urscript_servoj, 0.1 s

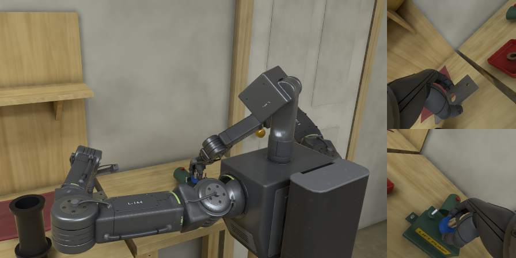R joints 109 27 -120 113 -125 67 -77, 527 -71 82, 3 -1 -100, 99 -10 3, 26, tips 11 19 104, 20 58 105, 5 57 105, -9 36 47, -18 35 43. L joints 129 85 -125 115 78 -59 28, 483 376 152, 0 0 -100, -100 10 0, 34, tips 12 -15 104, 19 -62 106, 5 -62 105, -9 -36 47, -18 -35 43. Torso joints 700. Base. Camera -557 687 777, 78 -53 -35, -55 -83 3
servoj([1.8952, 0.4762, -2.0943, 1.9654, -2.1740, 1.1776, -1.3456]) # right
rq_move(174) # right
set_thumb([0.011, 0.019, 0.104]) # right
set_index([0.020, 0.058, 0.105]) # right
set_middle([0.005, 0.057, 0.105]) # right
set_ring([-0.009, 0.036, 0.047]) # right
set_little([-0.018, 0.035, 0.043]) # right
servoj([2.2530, 1.4846, -2.1880, 2.0158, 1.3529, -1.0238, 0.4962]) # left
rq_move(147) # left
set_thumb([0.012, -0.015, 0.104]) # left
set_index([0.019, -0.062, 0.106]) # left
set_middle([0.005, -0.062, 0.105]) # left
set_ring([-0.009, -0.036, 0.047]) # left
set_little([-0.018, -0.035, 0.043]) # left
set_torso([0.700])
set_base([0.000, 0.000, 0.0000])

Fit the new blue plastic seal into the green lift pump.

servoj([1.8627, 0.4697, -2.1099, 1.9555, -2.2082, 1.1669, -1.3287]) # right
rq_move(220) # right
set_thumb([0.015, 0.050, 0.092]) # right
set_index([0.018, 0.041, 0.099]) # right
set_middle([0.005, 0.044, 0.100]) # right
servoj([2.2545, 1.4819, -2.1864, 2.0145, 1.3555, -1.0266, 0.4963]) # left
rq_move(194) # left
set_thumb([0.014, -0.045, 0.095]) # left
set_index([0.018, -0.047, 0.102]) # left
set_middle([0.004, -0.046, 0.100]) # left
set_ring([-0.009, -0.036, 0.046]) # left
set_little([-0.018, -0.034, 0.044]) # left
set_base([0.000, 0.000, 0.0001])
